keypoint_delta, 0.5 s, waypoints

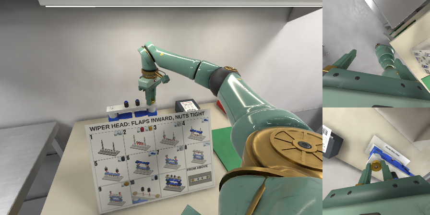R -47 361 563, -1 100 0, -49 0 -87, 28. L -484 166 -67, 0 100 0, 66 0 75, 110. Base. Head -49 35. Camera 567, 0 58 81, 100 0 0

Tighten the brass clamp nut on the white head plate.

R502500501516501499482501499 L501500500 B500500500 E501500
